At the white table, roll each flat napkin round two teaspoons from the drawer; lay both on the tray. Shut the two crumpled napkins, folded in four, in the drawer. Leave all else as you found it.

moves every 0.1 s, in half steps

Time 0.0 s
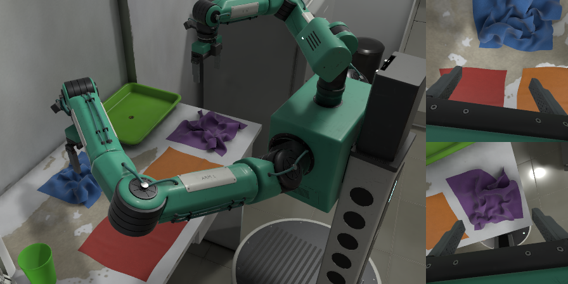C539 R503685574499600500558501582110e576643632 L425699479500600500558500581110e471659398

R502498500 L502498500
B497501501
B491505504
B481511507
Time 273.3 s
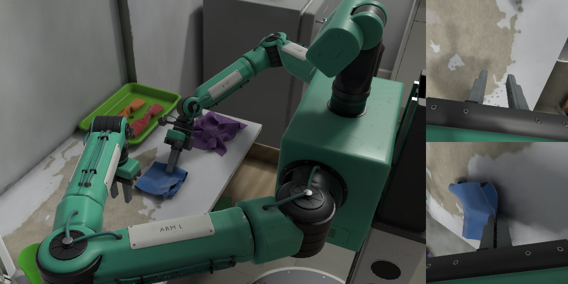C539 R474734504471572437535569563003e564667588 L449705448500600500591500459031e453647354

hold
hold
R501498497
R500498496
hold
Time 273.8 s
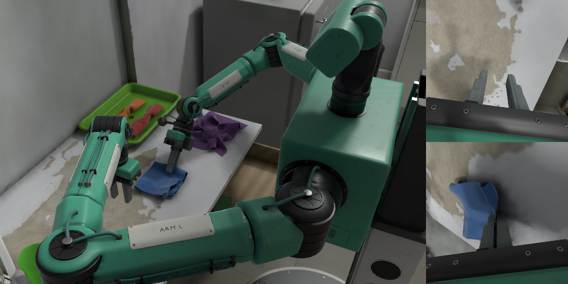C539 R473734504471572437535569563003e564667588 L449705448500600500591500459031e453647354

hold
hold
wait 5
R496484486509498496500e470474492 L501490493500500500503
R491470476520498491500 L501482488500502500506
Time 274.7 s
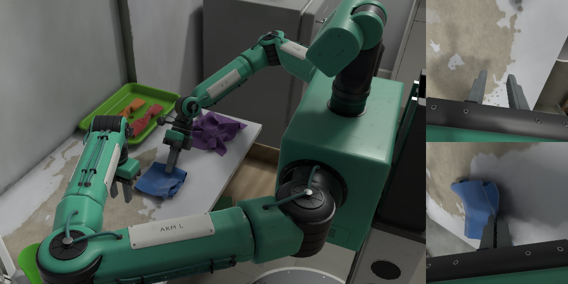C539 R473733503472573438535568564003e562666588 L449704447500600500591500459032e453646354

R488460470525500488500 L500478485
R489460472524500489500 L500480485500504500503
R491458476524500489500 L500478487
R494458477524500489500 L501480488500502500503
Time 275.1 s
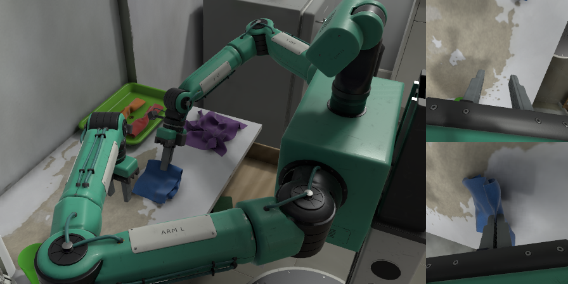C539 R470724496480586454541550576002e550653583 L449699444500600500590500456043e454645351

R494456477524500489500 L501482488500502500500
R494454478524500489500 L501482488500502500504
R497452479524496491500e452444463 L499482489500502500500
R501448478523492492500e459440464 L499482489500504500503
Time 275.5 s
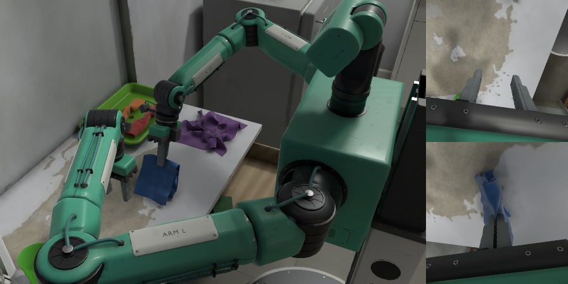C539 R469714492486594469542534584002e540642576 L449696442500600500589500455050e455643349

R504442476521490493500 L499484489
R508438474519488493500 L501486488500502500503
R511436475519488493500 L499488489500502500500
R513438476518490492500 L500488491500504500504
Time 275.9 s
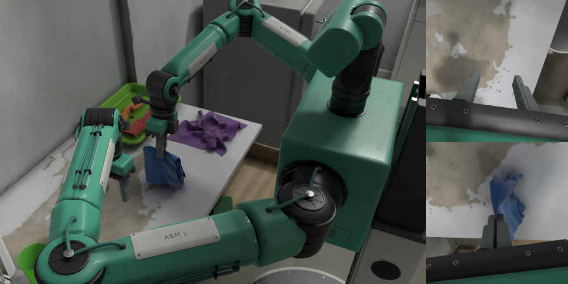C539 R471702487493598482536519591002e533630568 L448694440500600500588500453057e456643347

R514440478518490492500 L500490491
R514446483521490493500 L500492491498502501503
R513454485521490493500e478454457 L498494492499502503500
R512460488519488493500e481458460 L498496492502504499503
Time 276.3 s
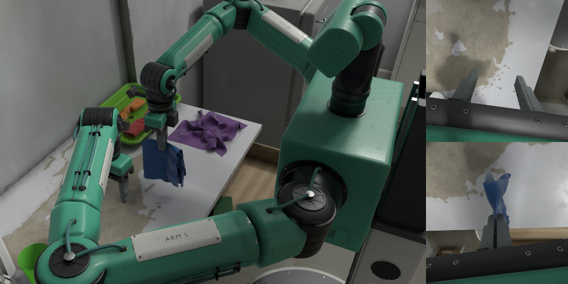C539 R473691483499600497530504595002e529620560 L448692438500600500587500451063e456642345

R509468491512480497500 L499496494506504495500
R508476494504470498500 L501498497512506492504
R508478494500466500500 L502498499515506491500
R508478494500466500500 L503498497515506489503
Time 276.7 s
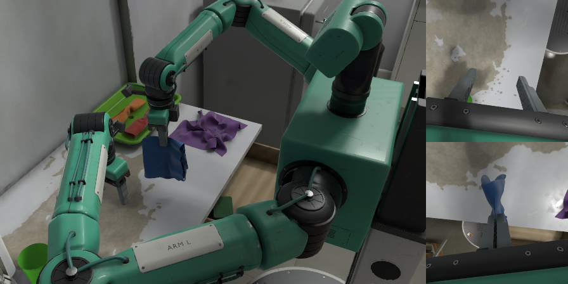C539 R475686481500600500510500600002e528616557 L447692437506599509585499448070e458644341

R508478494500468500500 L503498497515506489500
R506480495500466500500 L501496497515508489503
R506482495500466500500 L502498499515508489500
R506482495500466500500 L502498499515506489504
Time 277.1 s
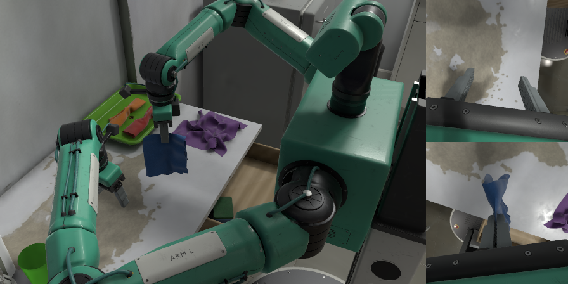C539 R476682480500600500485500599002e528617557 L447692436515597519582498443077e460647336

R506482495500466500500e499498498 L502498499515506489500e509508482
R507484497500466500500e499498498 L501498497515506491503
R507486497500466500500e501500502 L501498497515506491500
R507488497500466500500 L502498499515506489503
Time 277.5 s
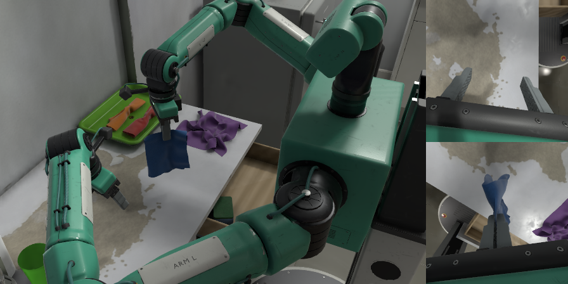C539 R477680479500600500461500592002e528616557 L447692436523593528579499439083e462649332

R505488497500466500500 L502498499515508489500
R505490497499466498500 L502498499515508489504
R504492498500468500500 L502498499515506489500
R504492500500468500500 L502498499515506489503
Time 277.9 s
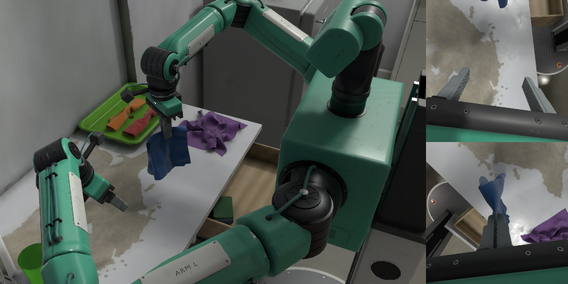C539 R477678478500600500440500580002e527617557 L447692435532587537576499435090e464652329

R504494500500466500500 L500498500515506489500
R504496500500468500500 L500500500515506489500
R503498501500480500500
hold
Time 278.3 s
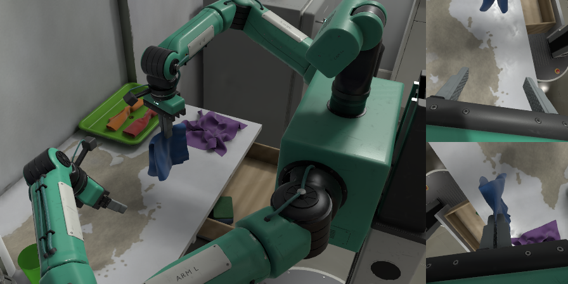C539 R477677478500600501426500567002e527619557 L446692435539582542574500433090e465655327

L503496501
hold
hold
hold
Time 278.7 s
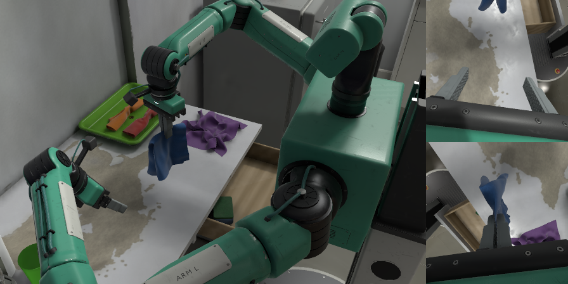C539 R477677478500600501426500568002e527619557 L446692435539582542574500433090e465655327

hold
R503498503
hold
hold
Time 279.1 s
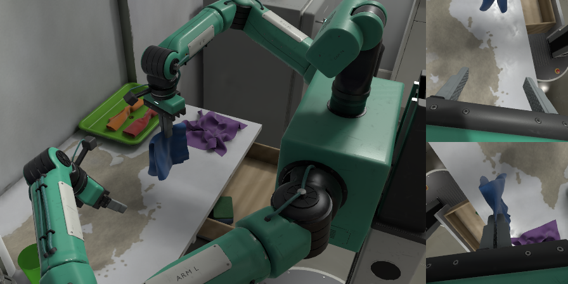C539 R477677479500600501426500568002e527619557 L446692435539582542574500433090e465655327

hold
hold
hold
hold
hold
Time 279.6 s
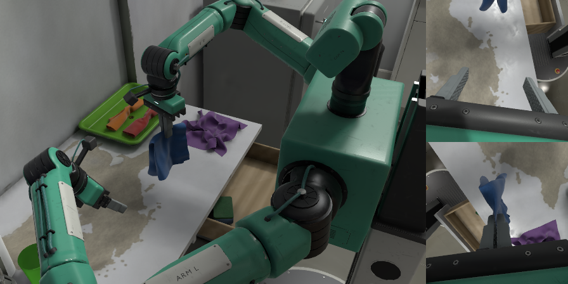C539 R477677479500600501426500568002e527619557 L446692435539582542574500433090e465655327

hold
hold
L510496513510498493500
L521492526519498484500
L526492532524496480500
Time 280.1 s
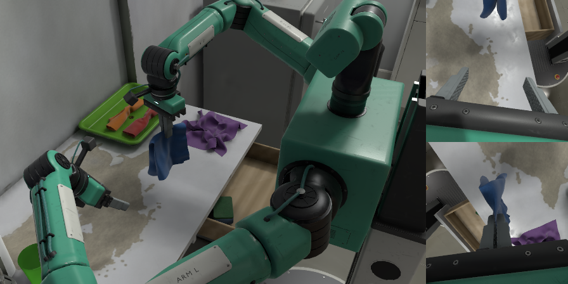C539 R477677479500600501426500568002e527619557 L448692438542577548575501433090e465657327

L524492533524496480497
L524492533524496480500
L526490532524496480500e500520504
Re503496501 L527490534524496480500
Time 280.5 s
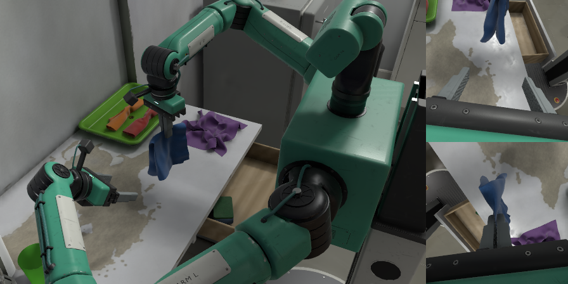C539 R477677479500600501426500568002e527619557 L452691444550563560576501435087e466661327

L526490532524496480500
L526492532524496480500
L527492534524496480500
L527490534524496480500
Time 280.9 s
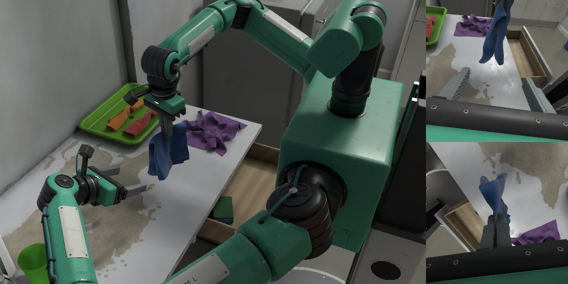C539 R477677479500600501426500568002e527618557 L458689451556541572578501438087e467667327

L527490534524496480497
L527490534524496480500
L527492534523496483500e506554517
L527496534515498489500e506556522
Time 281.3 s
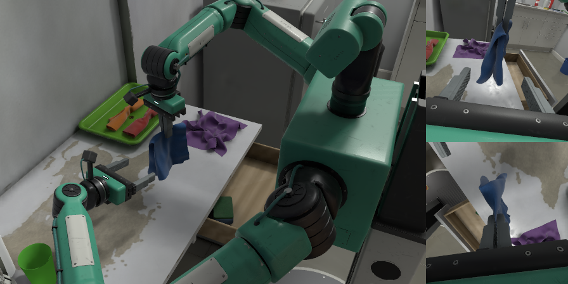C539 R477677479500600501426500568002e527618557 L463687459558520579580500440084e468676329

L527500534e501546526
L528502536
L529504535
L529506535
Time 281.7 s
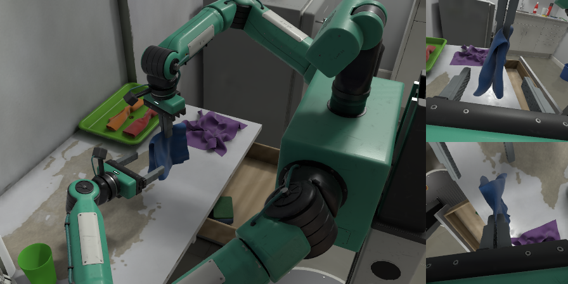C539 R477677479500600501426500568002e527618557 L468688466559517579580500440084e467683334

L530508537
L530510537
L529508535
L519504522
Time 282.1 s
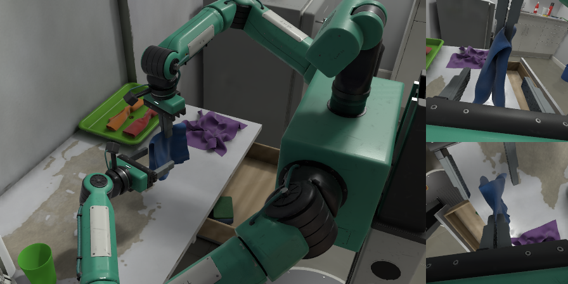C539 R477677479500600501426500568002e527618557 L473690473559517579580500440084e466686340

hold
hold
hold
L503498501500500500496
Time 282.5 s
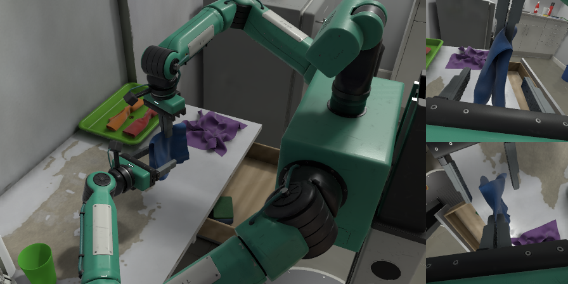C539 R477677479500600501426500568002e527618557 L474690474559517579580500440084e465686340

L503500503
L503500503500500500496
L503498503
L503498503500500500496
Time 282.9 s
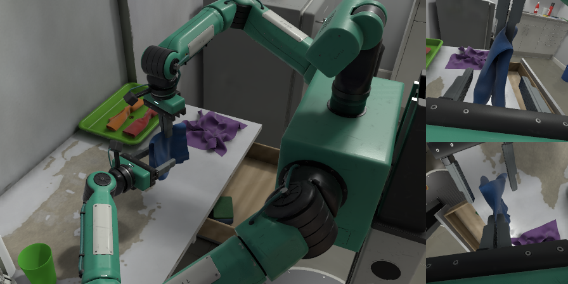C539 R477677479500600501426500568002e527618557 L474690475559517579580500440072e465687341

hold
L503500503500500500496
hold
L504498500501500502496
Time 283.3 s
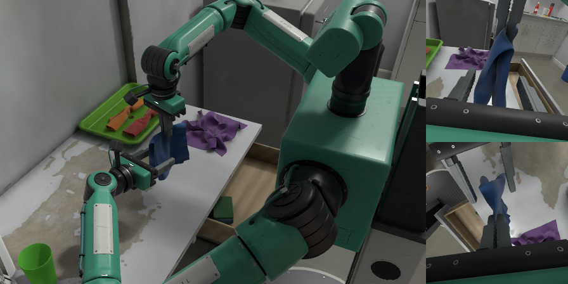C539 R477677479500600501426500568002e527618557 L474690475559517579580500440064e465687341

L504498500
L503498501498500501496
hold
L503498501500500500496
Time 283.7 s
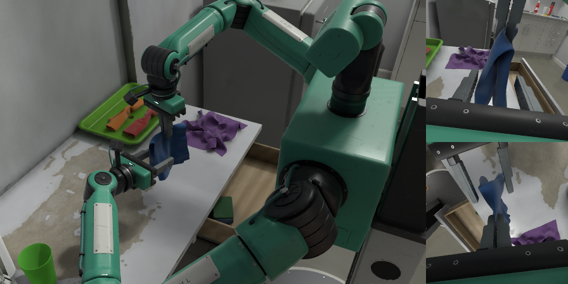C539 R477677479500600501426500568002e527618557 L475690475559517579580500440056e465686341

hold
L503498501500500500496
Le496494502
L503498501500500500496
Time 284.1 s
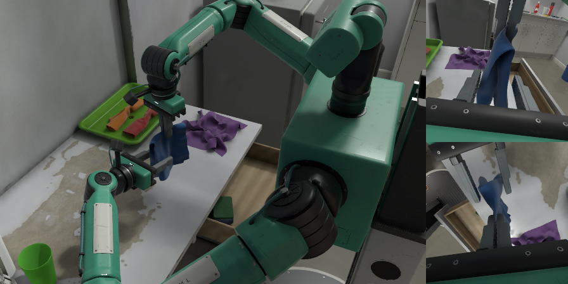C539 R477677479500600501426500568002e527618557 L475690475559517579580500440048e465686341

hold
L503500501500500500496
hold
L503498501500500500496
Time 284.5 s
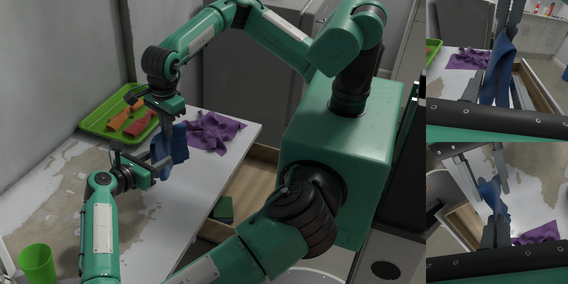C539 R477677479500600501426500568002e527618557 L474690475559517579580500440040e465686341

hold
L504498500500500500496
hold
L503498501500500500496
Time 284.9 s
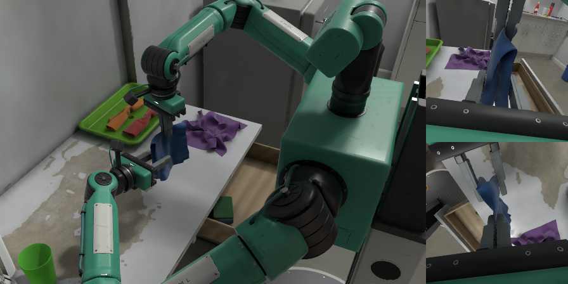C539 R477677479500600501426500568002e527618557 L475690475559517579580500440032e465686341

hold
hold
hold
L503498501500500500496
hold
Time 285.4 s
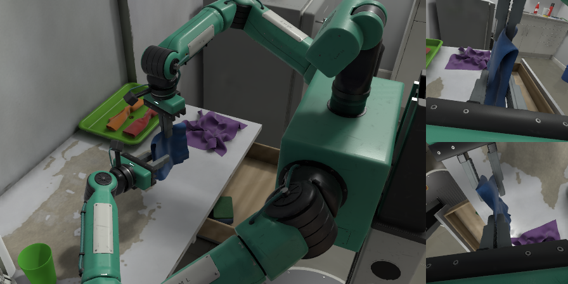C539 R477677479500600501426500568002e527618557 L475690475559517579580500440028e465686341

L503500501499500503496
hold
L503498501500500500497
hold
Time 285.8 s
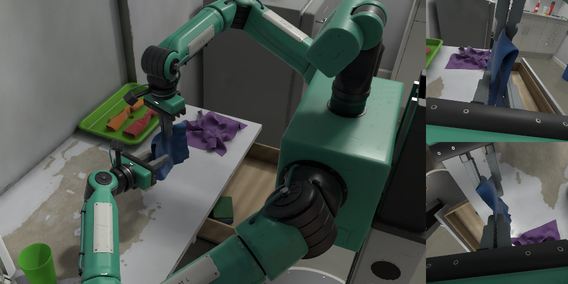C539 R477677479500600501426500568002e527618557 L475690475559517579580500440021e465686341

hold
L503498501500500500496
hold
L503498503500500500497
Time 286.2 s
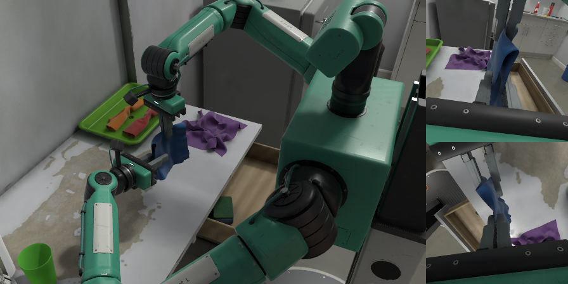C539 R477677479500600501426500568002e527618557 L475690475559517579580500440017e465686341

hold
hold
L502498499500500500496
hold
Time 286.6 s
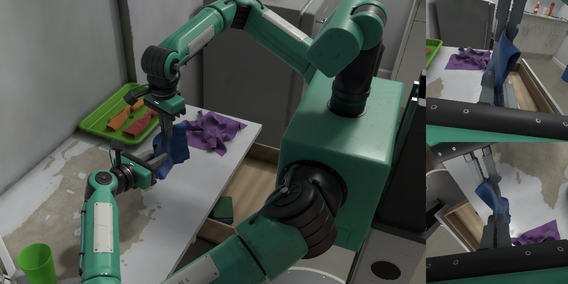C539 R477677479500600501426500568002e527618557 L475690475559517579580500440009e465686341

L503500501500500500497
hold
L504498500500500500497
hold
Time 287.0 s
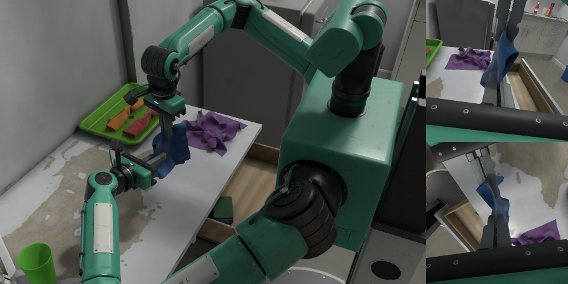C539 R477677479500600501426500568002e527618557 L475690475559517579580500440003e465686341

hold
L503498501499500503505
hold
hold
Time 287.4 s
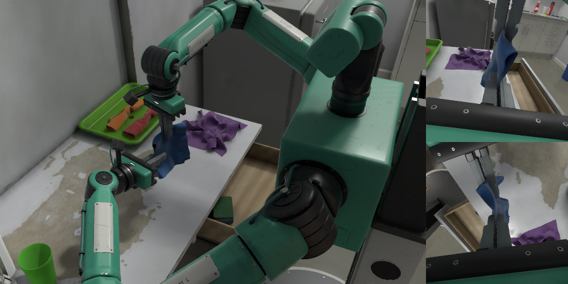C539 R477677479500600501426500568002e527618557 L475690475559517579580500440003e465686341

hold
hold
hold
hold
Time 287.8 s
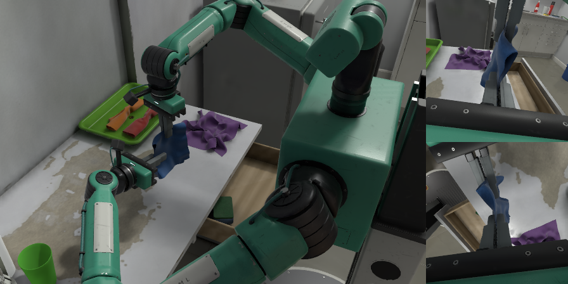C539 R477677479500600501426500568002e527618557 L475690475559518579580500440003e465686341

hold
R503496501498500501528
R503494501
R503490501
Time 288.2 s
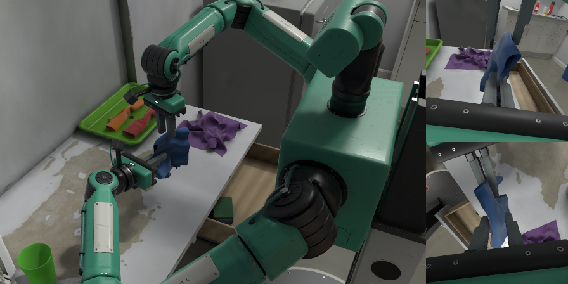C539 R477677479500600500426500568031e527618557 L475690475559518579580500440003e465686341

R503488501
R503490501
hold
hold
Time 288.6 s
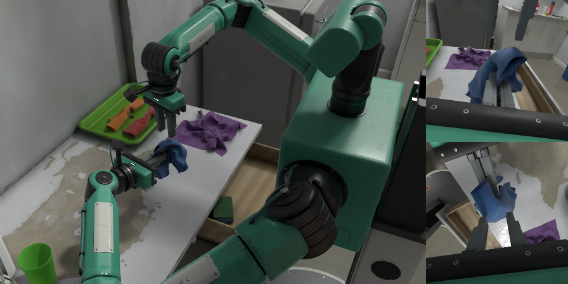C539 R477675479500600500426500568030e528618557 L475690475559518579580500440003e465686341

hold
R504474505500506500500 L503498501496500502500
R509452509500512500500 L503498501495498504500
R511446515500514500500e520470504 L503496501494498505500
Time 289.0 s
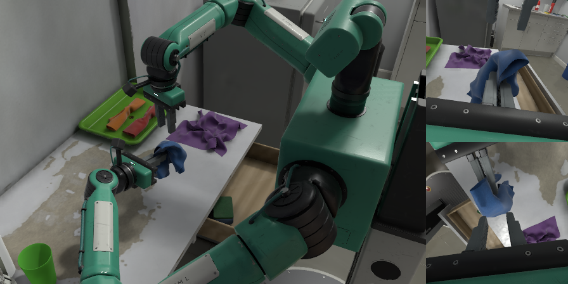C539 R477672479500600500428500570030e529615558 L475690475558519579580500440003e464685341

R513454523500514500500 L503494501490500507500
R515466533500520500500 L503496501484500512500
R517476545500528500500 L503498501479498516500
R520482561500530500500 L503496501475498518500e478442510
